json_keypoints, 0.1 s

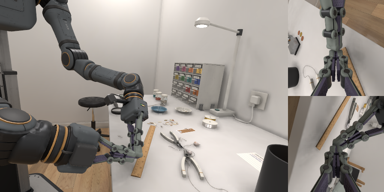R 644 56 55, 40 81 -44, 4 46 89, 0. L 647 90 50, 50 -59 -63, -77 4 -64, 0. Camera 822 -195 272, -48 85 -22, 86 51 7
{"right": {"points": [596.1, -40.5, 107.5, 643.7, 51.6, 46.3, 644.5, 60.8, 64.0]}, "left": {"points": [586.7, 160.9, 126.2, 639.2, 90.7, 43.7, 654.5, 90.0, 56.5]}}

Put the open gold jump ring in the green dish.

{"right": {"points": [597.0, -39.6, 107.8, 643.5, 49.5, 40.0, 645.2, 65.1, 70.2]}, "left": {"points": [586.0, 160.1, 125.6, 638.8, 89.6, 43.5, 654.1, 89.0, 56.3]}}
